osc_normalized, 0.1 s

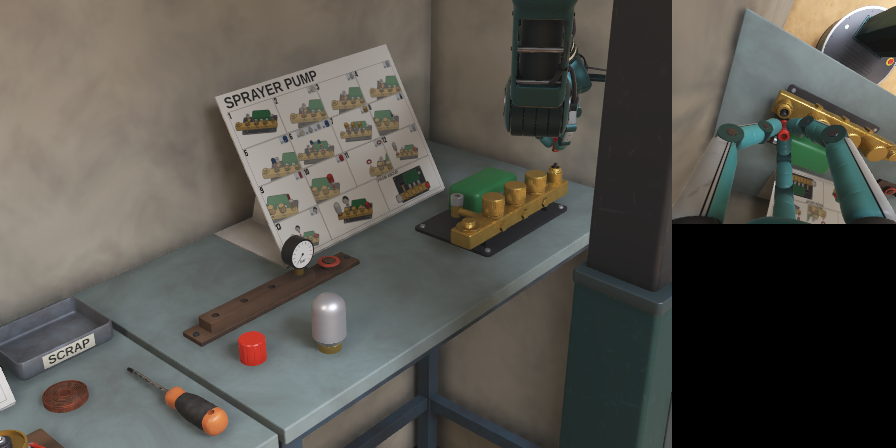R 317 -401 128, 1 0 -100, 1 100 0, 8, tips 0 -12 151, 11 6 151, -11 6 152. Base. Camera -556 896 707, 68 -59 -44, -67 -74 -3

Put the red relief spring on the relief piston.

[-0.005, 0.003, -0.044, -0.028, 0.000, 0.000, 1.00, 0.000, 0.000, 0.000, 0.000, 0.000, 0.000, 0.000, 0.000, 0.000, 0.000, 0.000, 0.000]
